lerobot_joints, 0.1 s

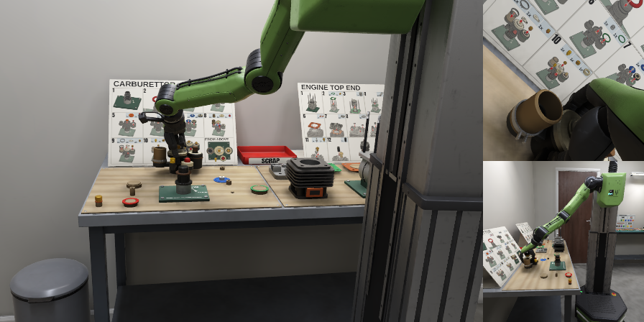R joints 10 38 59 -71 69, 387 -587 46, -20 -1 -98, 17 -99 -2, 35, tips 15 23 123, 23 73 125, 6 72 125, -10 43 56. Torso joints 813. Base. Camera 220 719 414, -2 -96 -27, -100 1 4
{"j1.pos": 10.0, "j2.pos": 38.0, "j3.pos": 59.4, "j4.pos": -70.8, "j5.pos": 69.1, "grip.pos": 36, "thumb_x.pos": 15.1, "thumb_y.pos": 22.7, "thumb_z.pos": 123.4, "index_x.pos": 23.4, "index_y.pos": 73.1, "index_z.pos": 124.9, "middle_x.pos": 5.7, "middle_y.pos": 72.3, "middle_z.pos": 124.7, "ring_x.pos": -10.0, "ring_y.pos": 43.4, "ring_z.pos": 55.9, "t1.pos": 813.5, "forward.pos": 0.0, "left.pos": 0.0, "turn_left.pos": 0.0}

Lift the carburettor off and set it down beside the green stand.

{"j1.pos": 11.1, "j2.pos": 37.6, "j3.pos": 57.3, "j4.pos": -70.1, "j5.pos": 68.7, "grip.pos": 21, "thumb_x.pos": 15.8, "thumb_y.pos": 35.1, "thumb_z.pos": 120.8, "index_x.pos": 22.7, "index_y.pos": 67.5, "index_z.pos": 124.0, "middle_x.pos": 5.9, "middle_y.pos": 65.6, "middle_z.pos": 122.8, "ring_x.pos": -10.0, "ring_y.pos": 42.8, "ring_z.pos": 56.0, "t1.pos": 813.5, "forward.pos": 0.0, "left.pos": 0.0, "turn_left.pos": 0.0}
